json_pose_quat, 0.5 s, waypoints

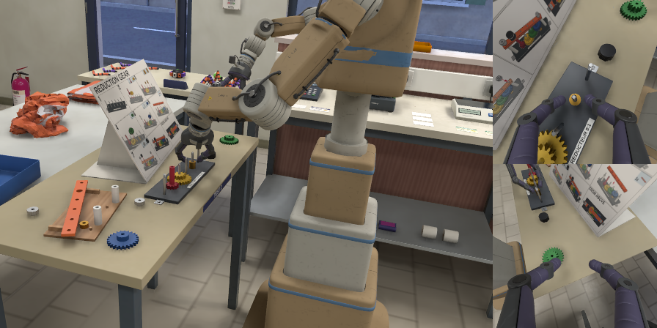R 462 -241 135, 26 58 -77, 91 -41 0, 44, tips 0 -30 146, 0 30 147. L 440 128 44, 30 -48 -83, -86 -51 -2, 28, tips 0 23 146, 0 -22 147. Base. Camera -39 1356 594, 23 -89 -39, -96 -27 7
{"right": {"position": [0.462, -0.241, 0.135], "rotation": [0.186, -0.789, -0.513, -0.283], "gripper": 0.044, "thumb": [0.000, -0.030, 0.146], "index": [0.000, 0.030, 0.147]}, "left": {"position": [0.440, 0.128, 0.044], "rotation": [0.139, 0.829, -0.476, 0.258], "gripper": 0.028, "thumb": [0.000, 0.023, 0.146], "index": [0.000, -0.022, 0.147]}, "base": [0.000, 0.000, 0.000]}

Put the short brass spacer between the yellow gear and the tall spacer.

{"right": {"rotation": [0.185, -0.789, -0.513, -0.283], "gripper": 0.043}, "left": {"position": [0.452, 0.202, 0.087], "rotation": [0.098, 0.892, -0.334, 0.287], "gripper": 0.030, "index": [0.000, -0.023, 0.147]}}
